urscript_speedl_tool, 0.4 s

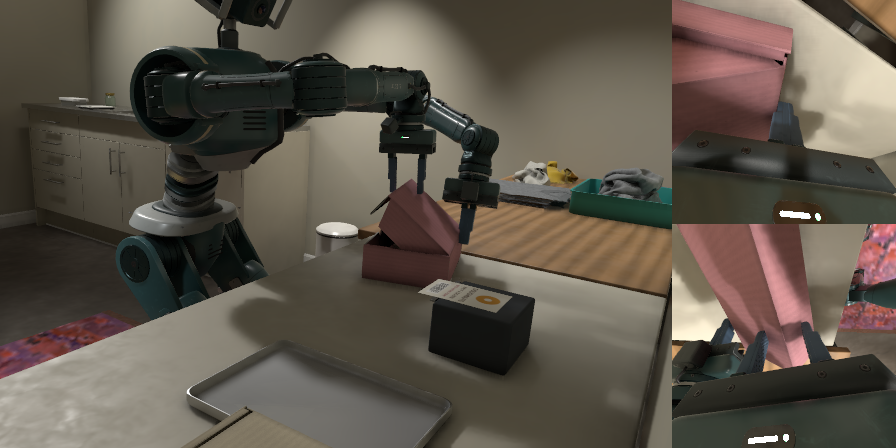R 161 202 1156, 6 100 -2, -94 6 34, 47. L 284 296 1114, -12 95 -29, 94 1 -35, 0. Base. Camera 1157, 1 24 97, 100 -5 0

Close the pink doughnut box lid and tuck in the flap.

speedl(in_tool([-0.001, 0.020, 0.072, 0.55, 0.01, -0.01]), a=5) # right
rq_move(152) # right
speedl(in_tool([0.000, 0.000, 0.000, 0.00, 0.00, 0.00]), a=5) # left
rq_move(246) # left
set_base([0.000, 0.000, 0.000])
